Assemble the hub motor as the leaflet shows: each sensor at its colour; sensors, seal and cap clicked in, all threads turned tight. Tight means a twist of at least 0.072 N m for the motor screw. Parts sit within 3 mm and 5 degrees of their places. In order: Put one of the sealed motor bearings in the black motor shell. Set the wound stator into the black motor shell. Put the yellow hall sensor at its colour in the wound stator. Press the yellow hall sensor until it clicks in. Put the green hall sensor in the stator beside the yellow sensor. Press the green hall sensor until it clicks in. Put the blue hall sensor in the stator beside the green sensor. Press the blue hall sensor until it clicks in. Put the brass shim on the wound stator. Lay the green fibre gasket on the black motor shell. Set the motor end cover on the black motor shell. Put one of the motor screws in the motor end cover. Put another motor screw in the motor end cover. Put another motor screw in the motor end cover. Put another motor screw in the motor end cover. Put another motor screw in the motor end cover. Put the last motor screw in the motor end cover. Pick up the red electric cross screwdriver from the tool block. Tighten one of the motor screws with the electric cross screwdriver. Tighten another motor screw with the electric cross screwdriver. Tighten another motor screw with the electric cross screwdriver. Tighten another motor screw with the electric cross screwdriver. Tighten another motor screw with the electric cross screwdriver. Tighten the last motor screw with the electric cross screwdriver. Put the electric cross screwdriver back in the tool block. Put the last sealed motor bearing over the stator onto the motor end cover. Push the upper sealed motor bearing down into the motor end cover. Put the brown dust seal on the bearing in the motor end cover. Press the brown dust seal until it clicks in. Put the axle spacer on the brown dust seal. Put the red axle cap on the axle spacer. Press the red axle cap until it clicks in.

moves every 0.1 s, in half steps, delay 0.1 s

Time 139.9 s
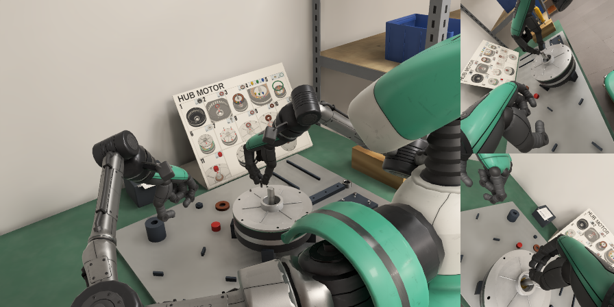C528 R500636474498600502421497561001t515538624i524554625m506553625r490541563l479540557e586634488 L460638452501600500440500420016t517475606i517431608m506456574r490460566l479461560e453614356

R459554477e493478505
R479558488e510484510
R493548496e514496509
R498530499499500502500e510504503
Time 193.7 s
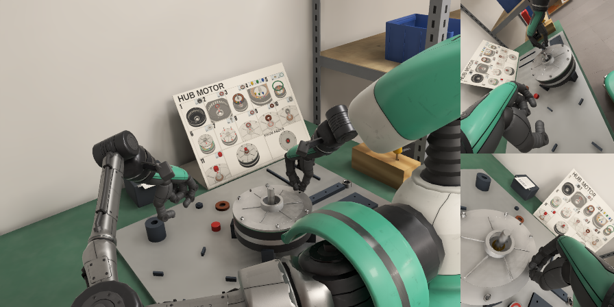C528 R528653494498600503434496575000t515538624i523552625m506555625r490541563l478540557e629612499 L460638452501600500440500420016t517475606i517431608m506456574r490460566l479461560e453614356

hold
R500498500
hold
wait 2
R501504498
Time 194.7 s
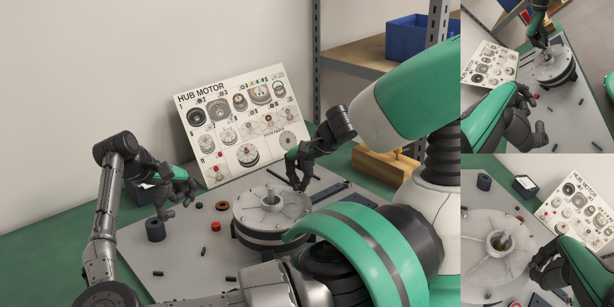C528 R528654494498600502434497575000t515538624i523552625m506555625r490541563l478540557e628613499 L460638452501600500440500420016t517475606i517431608m506456574r490460566l479461560e453614356

R500504500t501501500i500498500
R501506498
R500506500
hold
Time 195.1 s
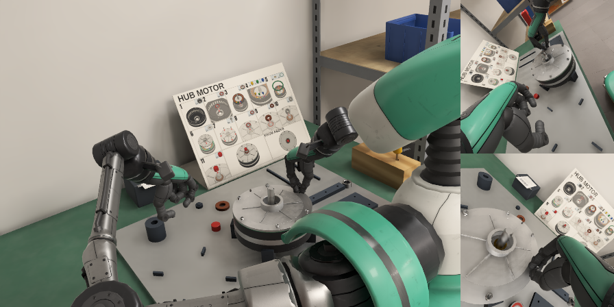C528 R528655494498600502434497575000t515539624i524550625m506554625r490541563l478540557e629614499 L460638452501600500440500420016t517475606i517431608m506456574r490460566l479461560e453614356

R500500500t500501500m500499500
hold
hold
R501494498t500502500m500499500
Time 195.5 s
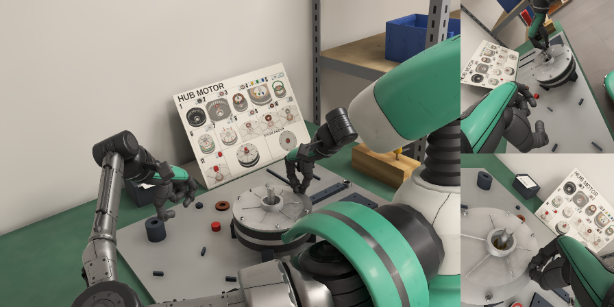C528 R528655494498600502434497575000t515539624i524550625m506554625r490541563l478540557e629614499 L460638452501600500440500420016t517475606i517431608m506456574r490460566l479461560e453614356

R501488498500502500500
R500488500i500499500
R500492500t500502499i500498499m500498499
R500496500
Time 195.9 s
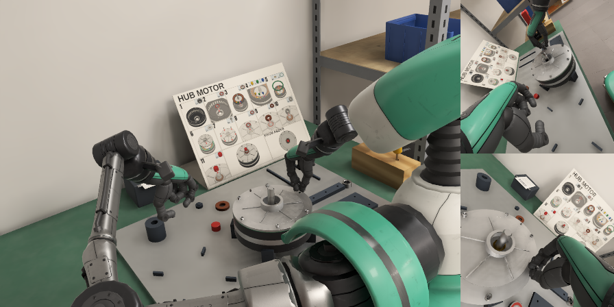C528 R528653494498600502434497575000t515539624i524550625m506553625r490541563l478540557e628613499 L460638452501600500440500420016t517475606i517431608m506456574r490460566l479461560e453614356

R500496500
R500498500
Rm500499500
Rt500502500
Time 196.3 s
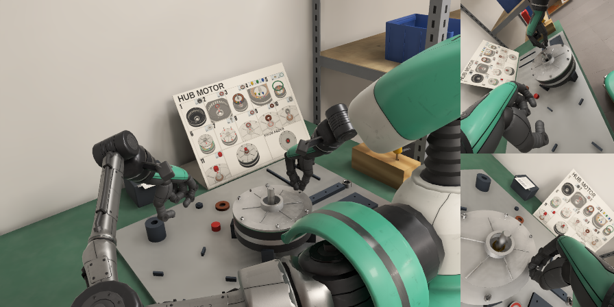C528 R528653494498600502434497575000t515540624i524549625m506552625r490541563l478540557e628613499 L460638452501600500440500420016t517475606i517431608m506456574r490460566l479461560e453614356

hold
hold
R503504500
R506506499
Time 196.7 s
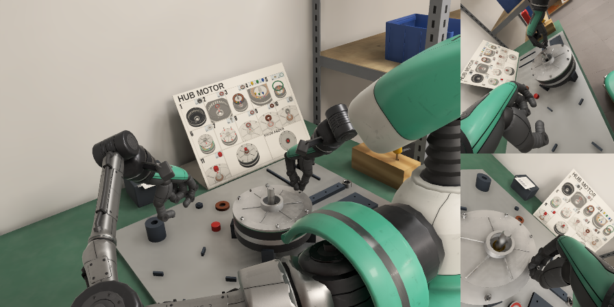C528 R529653494498600502434497575000t515541624i524549625m506552625r490541563l478540557e628613499 L460638452501600500440500420016t517475606i517431608m506456574r490460566l479461560e453614356

R504508501
R503506503
R502504501
R500502500
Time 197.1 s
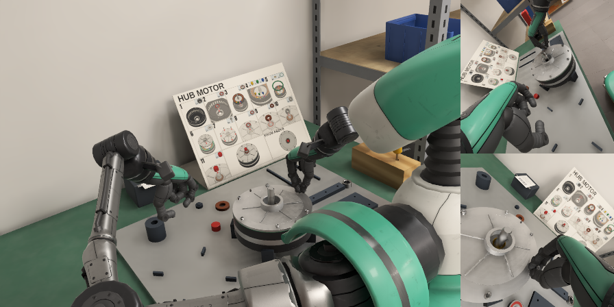C528 R529655494498600502434497575000t515541624i524549625m506552625r490541563l478540557e629614498 L460638452501600500440500420016t517475606i517431608m506456574r490460566l479461560e453614356

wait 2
R501500498
R501502498
hold
R500504500
